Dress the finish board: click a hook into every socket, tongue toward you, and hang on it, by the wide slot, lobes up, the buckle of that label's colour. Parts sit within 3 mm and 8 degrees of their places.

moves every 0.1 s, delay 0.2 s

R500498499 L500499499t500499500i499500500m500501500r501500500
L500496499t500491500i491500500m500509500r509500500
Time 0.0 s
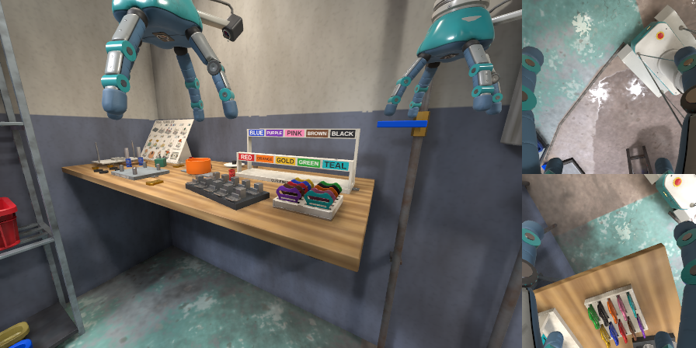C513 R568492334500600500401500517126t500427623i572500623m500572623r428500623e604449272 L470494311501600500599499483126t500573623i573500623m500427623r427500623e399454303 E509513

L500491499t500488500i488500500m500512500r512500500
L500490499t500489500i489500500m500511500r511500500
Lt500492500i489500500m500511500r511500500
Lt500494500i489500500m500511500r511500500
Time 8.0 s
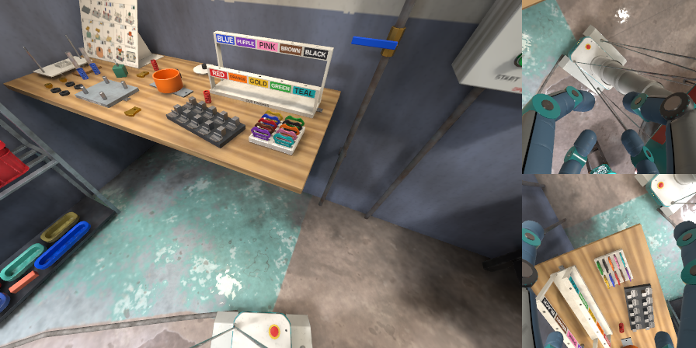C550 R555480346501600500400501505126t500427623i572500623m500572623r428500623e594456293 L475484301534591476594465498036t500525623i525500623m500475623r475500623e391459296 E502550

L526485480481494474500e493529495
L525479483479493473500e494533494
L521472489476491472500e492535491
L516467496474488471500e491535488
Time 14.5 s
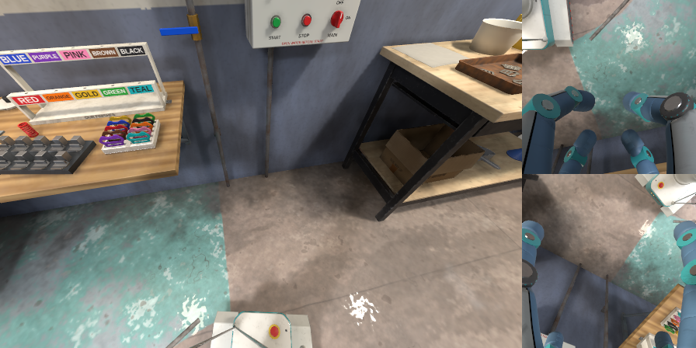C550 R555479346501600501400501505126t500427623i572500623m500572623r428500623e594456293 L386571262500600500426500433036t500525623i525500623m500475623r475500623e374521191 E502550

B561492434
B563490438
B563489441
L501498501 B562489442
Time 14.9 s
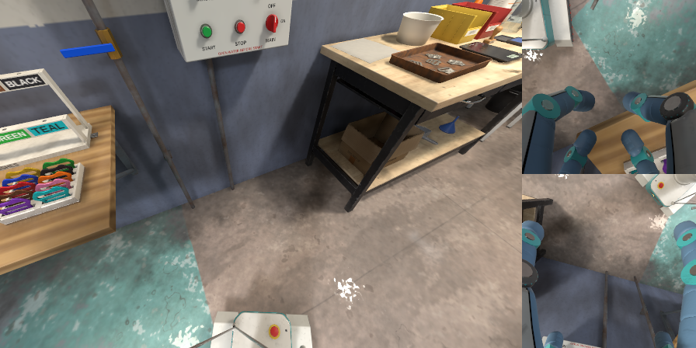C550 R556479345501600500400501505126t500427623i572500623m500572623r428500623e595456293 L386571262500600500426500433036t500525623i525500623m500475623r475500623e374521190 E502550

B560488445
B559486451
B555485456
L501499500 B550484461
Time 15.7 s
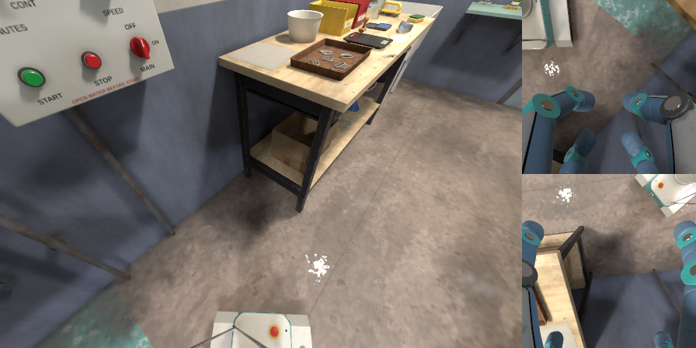C550 R556480346501600500400501505126t500427623i572500623m500572623r428500623e594456292 L386571262500600500426500433036t500525623i525500623m500475623r475500623e373521190 E502550

B513479507
R499497496 B506478515
L499499496 B501478514
L500499497 B499479497
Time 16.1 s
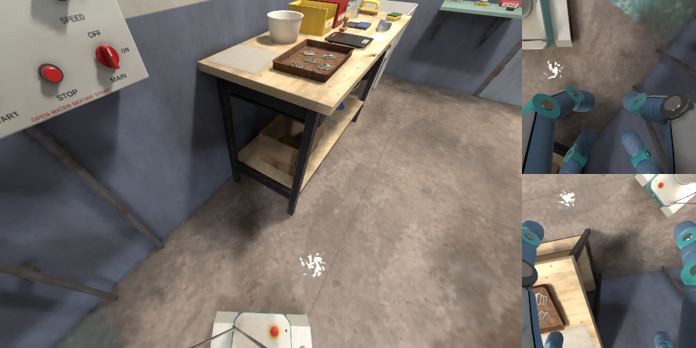C550 R556480346501600500400501505126t500427623i572500623m500572623r428500623e594456291 L386571261500600500426500433036t500525623i525500623m500475623r475500623e373521189 E502550

B499479478
L501498501 B498479464
R502500500 B498479455
R501499499 L500499501 B499478445
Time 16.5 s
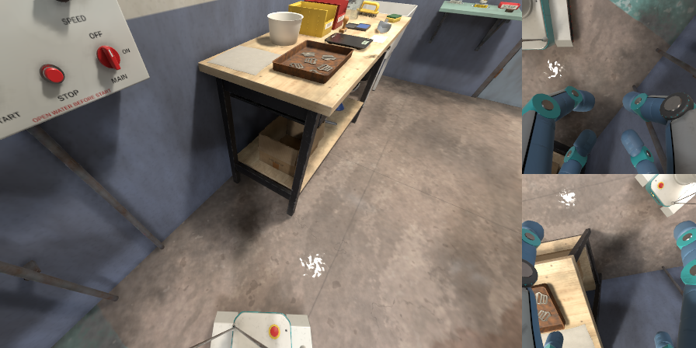C550 R555479346501600500400501505126t500427623i572500623m500572623r428500623e593456294 L386571261500600500426500433036t500525623i525500623m500475623r475500623e374521188 E502550

B500476441
B499475441
B499474439
B499472432
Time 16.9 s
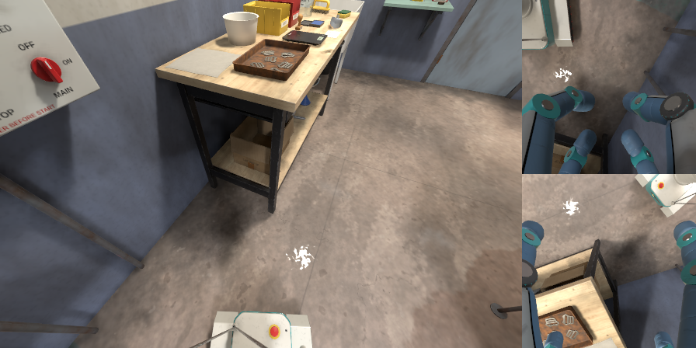C550 R556480346501600500400501505126t500427623i572500623m500572623r428500623e592456295 L386571262500600500426500433036t500525623i525500623m500475623r475500623e374521187 E502550

B498470431
R502500501 B498468431
B498466424
B498464427
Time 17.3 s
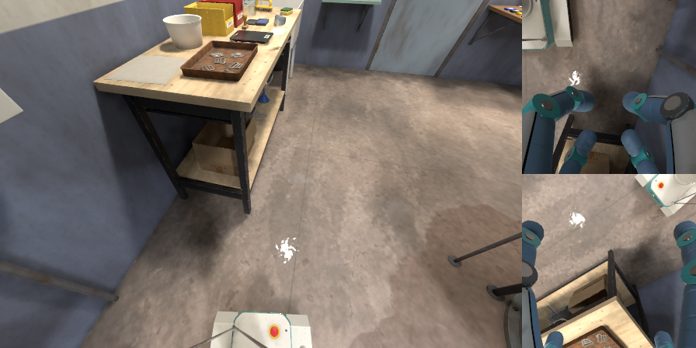C550 R556480345501600500400500505126t500427623i572500623m500572623r428500623e592456295 L386571262500600500426500433036t500525623i525500623m500475623r475500623e374521187 E502550

L501499500 B498461437
B498459439
B498456444
B498454449
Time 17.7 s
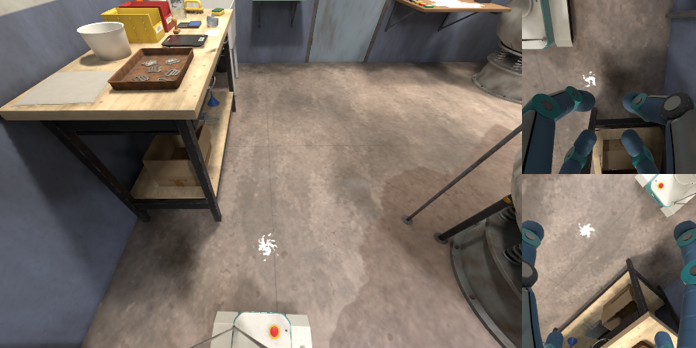C550 R556480345501600500400501505126t500427623i572500623m500572623r428500623e592456295 L386571262500600500426500433036t500525623i525500623m500475623r475500623e374521186 E502550

B498452447
B500451444
B502450442
B504449454
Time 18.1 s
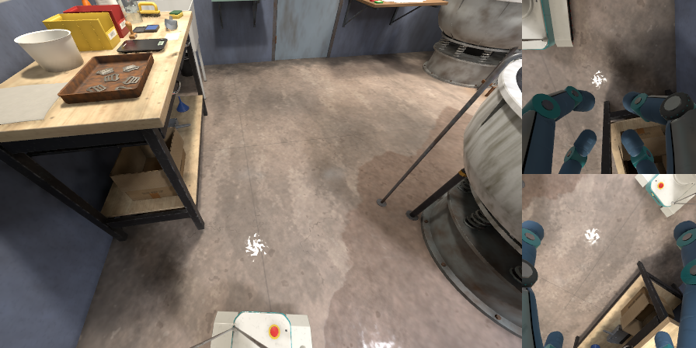C550 R556480345501600500400501505126t500427623i572500623m500572623r428500623e593456294 L387571262500600500426500433036t500525623i525500623m500475623r475500623e374521188 E502550

B506449476
R497499500 L499500499 B506448494
R496498500 L498500498
hold
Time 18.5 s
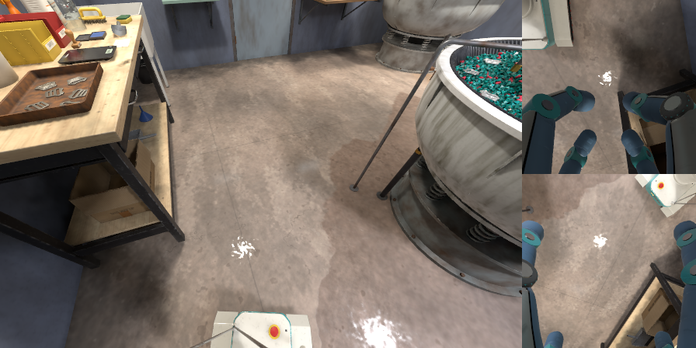C550 R556480345500600500400500505126t500427623i572500623m500572623r428500623e594456293 L386571262500600500426500433036t500525623i525500623m500475623r475500623e373521189 E502550

hold
hold
hold
R500499500 L500499500
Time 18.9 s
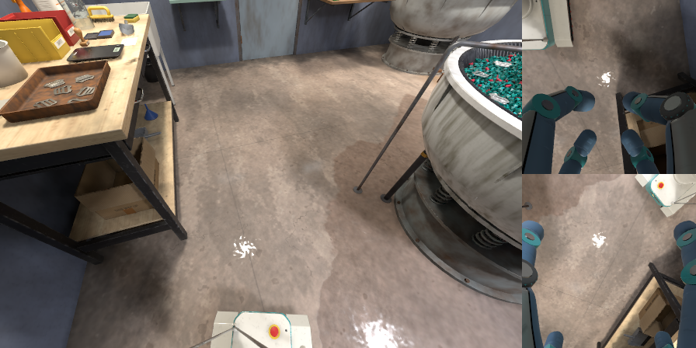C550 R555480346501600500400501505126t500427623i572500623m500572623r428500623e594456293 L386571261500600500426500433036t500525623i525500623m500475623r475500623e373521190 E502550

hold
hold
hold
hold
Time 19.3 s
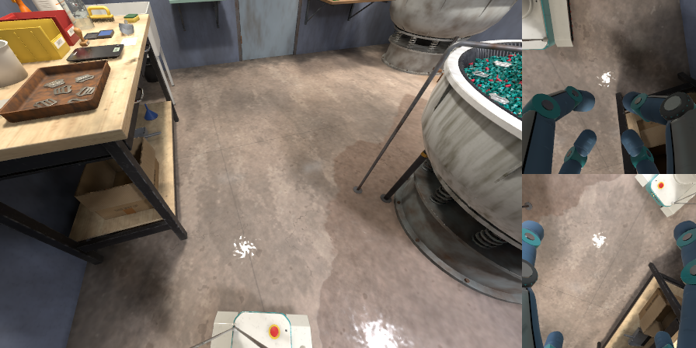C550 R556480346501600500400501505126t500427623i572500623m500572623r428500623e594456293 L386571261500600500426500433036t500525623i525500623m500475623r475500623e373521190 E502550

B500500500
B497500505
B491499518
R496498497 B485499530
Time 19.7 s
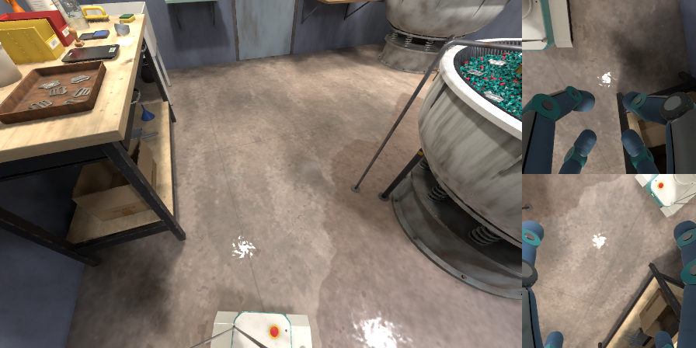C550 R556480346501600500400501505126t500427623i572500623m500572623r428500623e593456294 L387571262500600500426500433036t500525623i525500623m500475623r475500623e374520188 E502550

B476501522
B468501531
R501497495 L501498495 B460502543
B453503554
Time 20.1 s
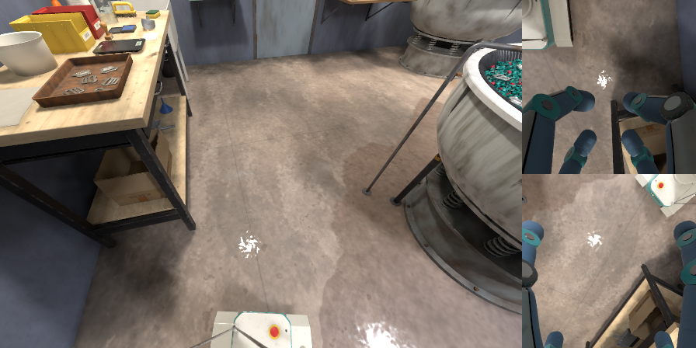C550 R555480346501600500400501505126t500427623i572500623m500572623r428500623e595456292 L386571261500600499426500433036t500525623i525500623m500475623r475500623e373520192 E502550

R498498498 L499499498 B446503568
L499499499 B441502579
R500499500 B437502588
R500499499 B434502596
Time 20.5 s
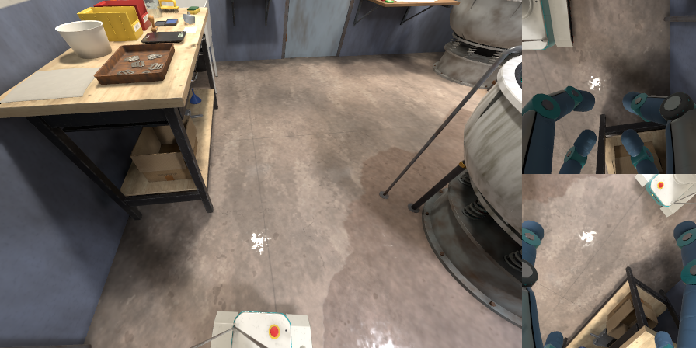C550 R555480346501600500400501505126t500427623i572500623m500572623r428500623e596456294 L386571261500600500426500433036t500525623i525500623m500475623r475500623e373520196 E502550

B432502604
L500499498500499500500 B431502608
R500499501500499500500 B431501609
B432501608
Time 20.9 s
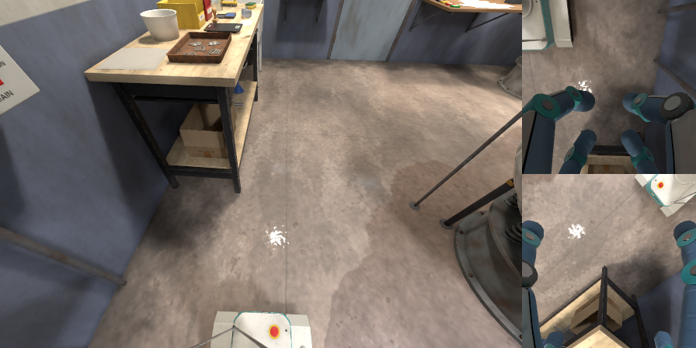C550 R555480346501600500400501505126t500427623i572500623m500572623r428500623e596456294 L386571261500600500426500433036t500525623i525500623m500475623r475500623e373520197 E502550

L501498500 B435502605
B439503601
B443502598
B449502592
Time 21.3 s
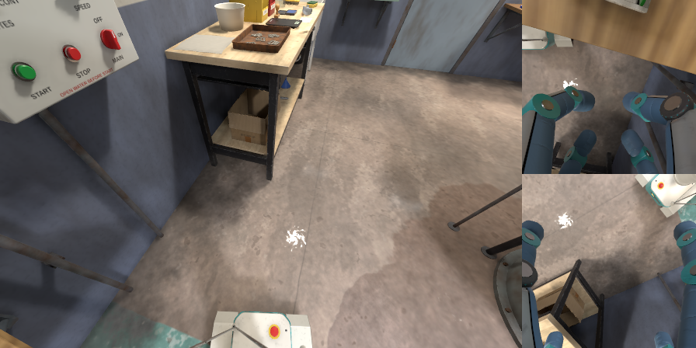C550 R555479346501600500400501504126t500427623i572500623m500572623r428500623e595456294 L386571261500600500426500432036t500525623i525500623m500475623r475500623e373520196 E502550

R502499499 B456503584
L501499502 B462503576
B470503567
B478503556
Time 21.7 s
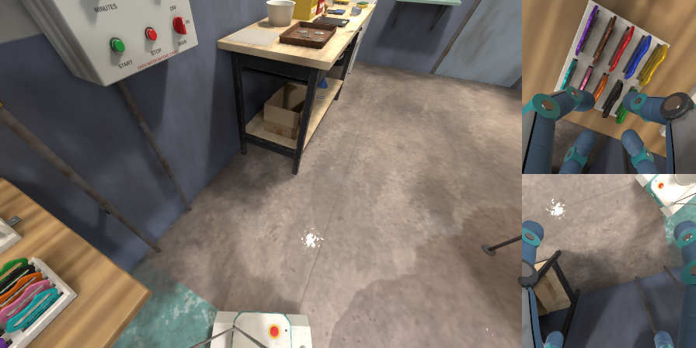C550 R555479346501600500400501504126t500427623i572500623m500572623r428500623e595456294 L386571261500600500426500432036t500525623i525500623m500475623r475500623e373520194 E502550

R502500501500501500500 B487504544
L501499502500501500500 B495504530
hold
hold
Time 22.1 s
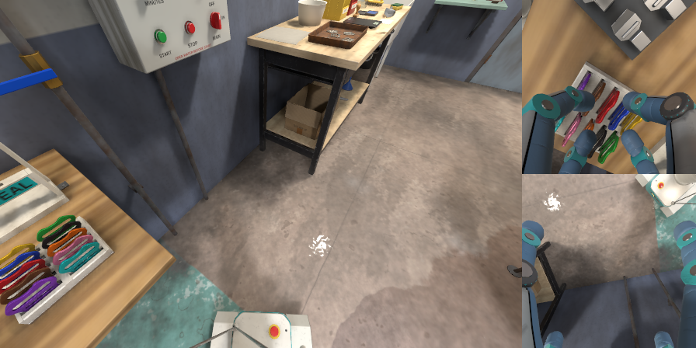C550 R555479346501600501400501505126t500427623i572500623m500572623r428500623e594456293 L386571261500600500426500433036t500525623i525500623m500475623r475500623e373521191 E502550

R503498498 L501498500
hold
hold
hold
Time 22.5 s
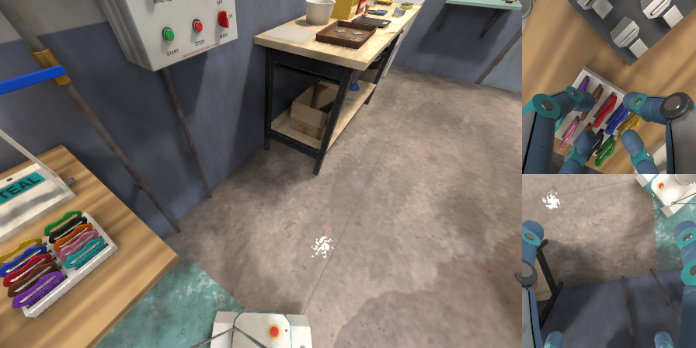C550 R556480346501600500400501505126t500427623i572500623m500572623r428500623e594456293 L386571261500600500426500433036t500525623i525500623m500475623r475500623e373520189 E502550

hold
hold
hold
B500500500 E502500
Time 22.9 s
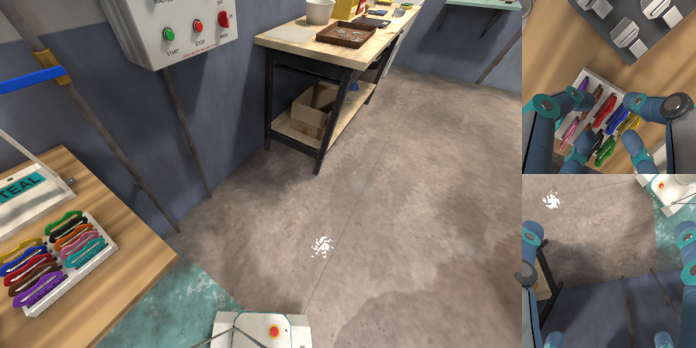C550 R556480346501600500400501505126t500427623i572500623m500572623r428500623e594456292 L386571261500600500426500433036t500525623i525500623m500475623r475500623e373520189 E502550

E517496
E545488
E579478
E608469
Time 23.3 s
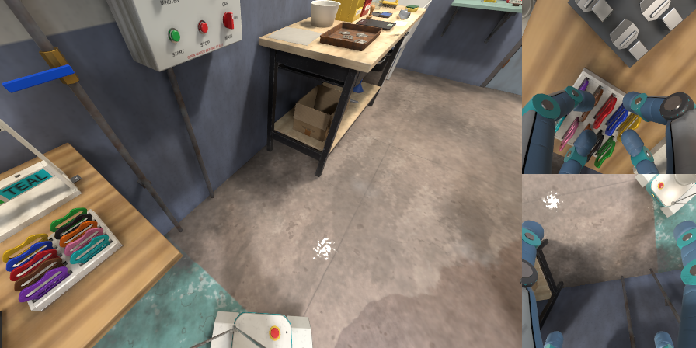C549 R560480343501600500400501509126t500427623i572500623m500572623r428500623e596456289 L388571265500600500423500436036t500525623i525500623m500475623r475500623e372521194 E504549

E627464
E632463
E621466
E597473
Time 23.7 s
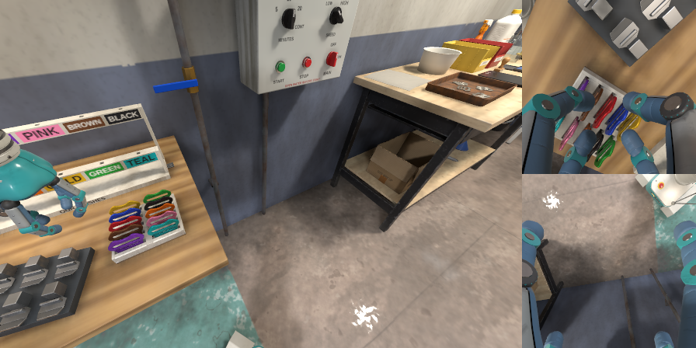C542 R603482301501600500415501552126t500427623i572500623m500572623r428500623e611459236 L414573309500600500403500477036t500525623i525500623m500475623r475500623e368523252 E531542

E561482
hold
hold
hold
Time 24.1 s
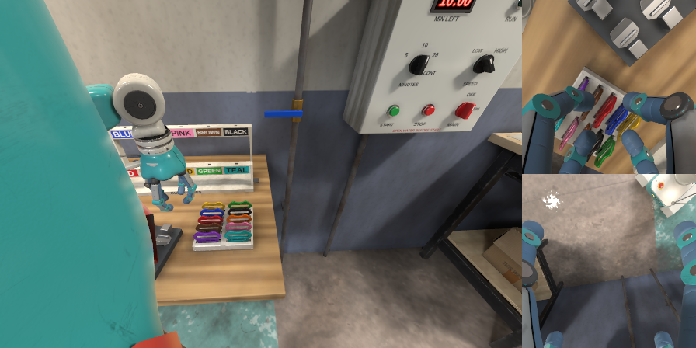C535 R621484253501600500442501581126t500427623i572500623m500572623r428500623e604461190 L450575333500600500401500517036t500525623i525500623m500475623r475500623e386525299 E554535

hold
hold
hold
L493504494
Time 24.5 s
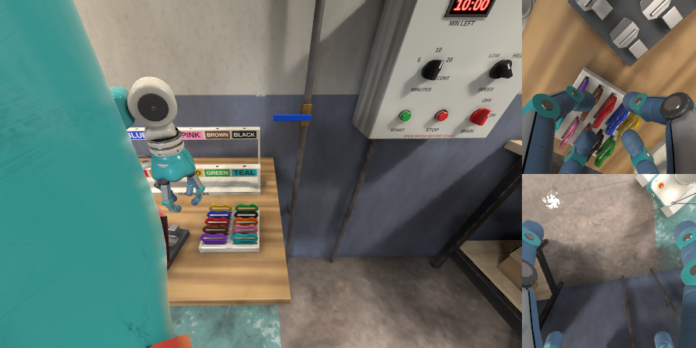C535 R622484250501600500444501583126t500427623i572500623m500572623r428500623e603461188 L453576334500600500402500519036t500525623i525500623m500475623r475500623e388525302 E555535

L484510488
L474517481500501500500
L468525475
L468532475500502500500
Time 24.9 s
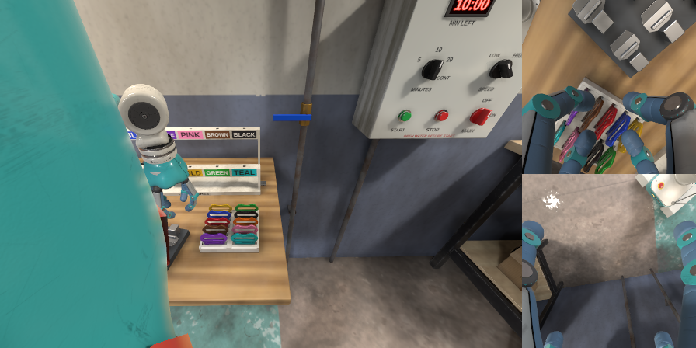C535 R622484250501600500444501583126t500427623i572500623m500572623r428500623e603461187 L448579331500600500402500519036t500525623i525500623m500475623r475500623e385524298 E555535

L472534479
L481529487e497499478
L490521493
L497510497
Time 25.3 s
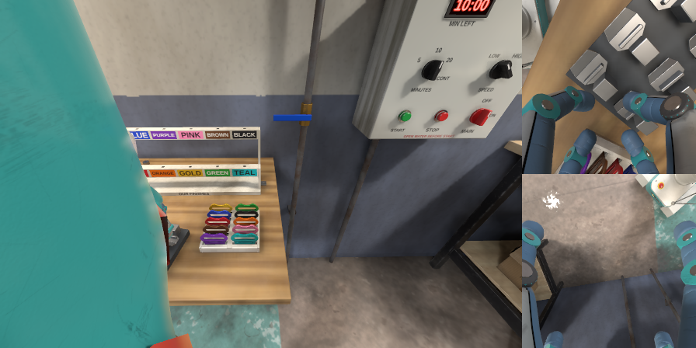C535 R622484250501600500444501583126t500427623i572500623m500572623r428500623e603461188 L436593321500600500402500521036t500525623i525500623m500475623r475500623e378518284 E555535

hold
L500499500
hold
hold
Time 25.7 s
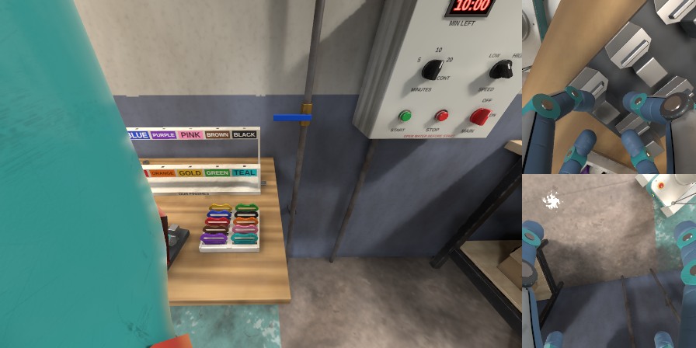C535 R622484250501600500444501583126t500427623i572500623m500572623r428500623e603461188 L434597320500600500402500521036t500525623i525500623m500475623r475500623e378519281 E555535

hold
hold
L500499501
hold
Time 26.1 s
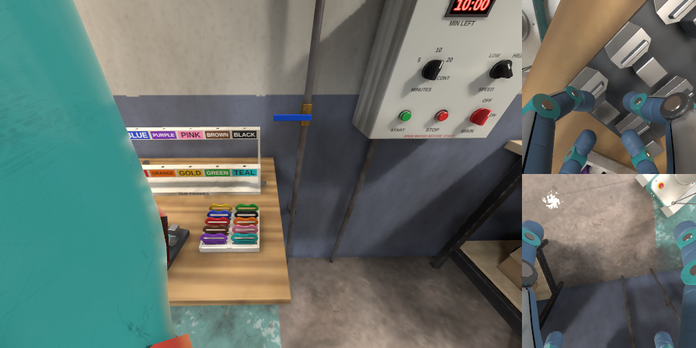C535 R622484250501600500444501583126t500427623i572500623m500572623r428500623e603461188 L434597320500600500402500521036t500525623i525500623m500475623r475500623e378519281 E555535

L500499500
hold
hold
L503505499t500495500i495500500m500505500r505500500
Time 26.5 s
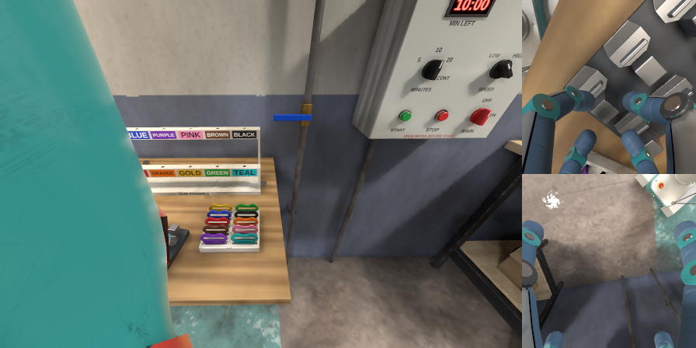C535 R622484250501600500444501583126t500427623i572500623m500572623r428500623e603461188 L434597321500600500402500521036t500525623i525500623m500475623r475500623e378519281 E555535

L505510499500499500500
L503511499t500495500i495500500m500505500r505500500
L501509500t500495500i494500500m500506500r505500500
L500506500t500495500i495500500m500505500r505500500
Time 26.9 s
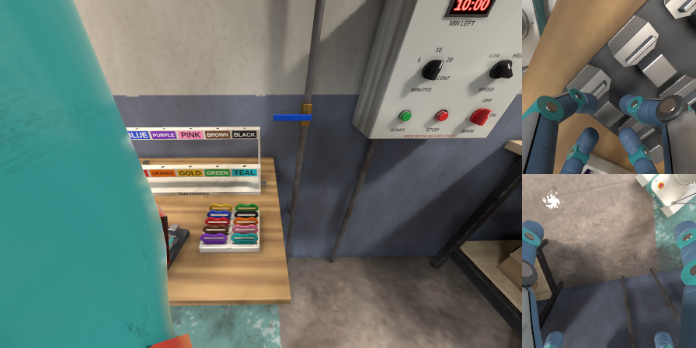C535 R622484250501600500444501583126t500427623i572500623m500572623r428500623e603461188 L436600321500600500402500520028t500520623i521500623m500479623r479500623e380521281 E555535

Lt500495500i494500500m500506500r505500500
L499500499t500495500i494500500m500506500r505500500
Lt500499500i499500500m500504500r501500500
Lt500486492i480500488m500520488r520500488
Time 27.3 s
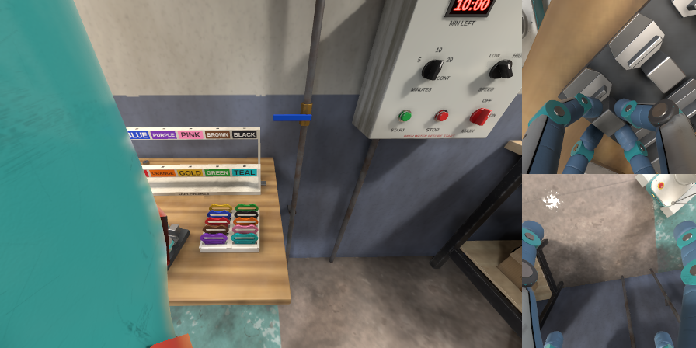C535 R622484250501600500444501583126t500427623i572500623m500572623r428500623e603461188 L436603321500600500402500520018t500515624i516500624m500484624r484500624e381523281 E555535

Lt500474481i464500470m500536470r536500470
Lt500467470i457500454m500543453r543500454
L500499500t500468472m500542455r542500457
L500498500i458500457
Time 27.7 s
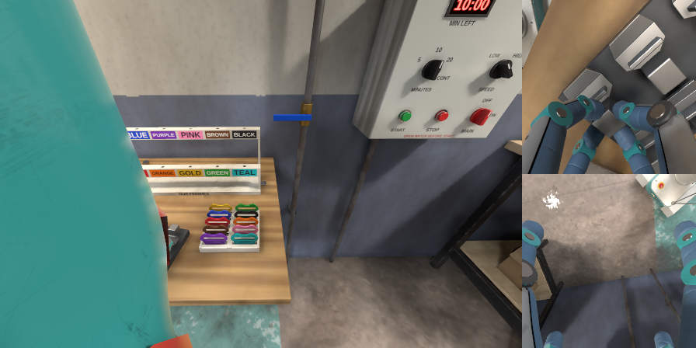C535 R622484250501600500444501583126t500427623i572500623m500572623r428500623e603461188 L436603320500600500402500520013t500513623i514500623m500486623r486500622e381522281 E555535

L500491500r541500458
L500482500
L502470503
L505461507
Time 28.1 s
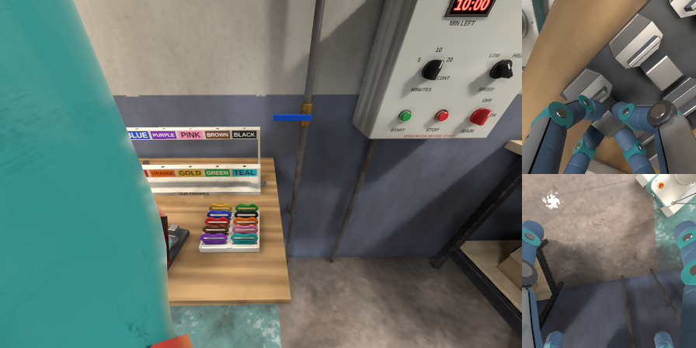C535 R622484250501600500444501583126t500427623i572500623m500572623r428500623e603461188 L436601320500600500402500520013t500513622i514500622m500487623r486500622e380522281 E555535

L513462516500499500500e501499517
L521468526500498500500
L527476534500497500500
L530483538500496500500
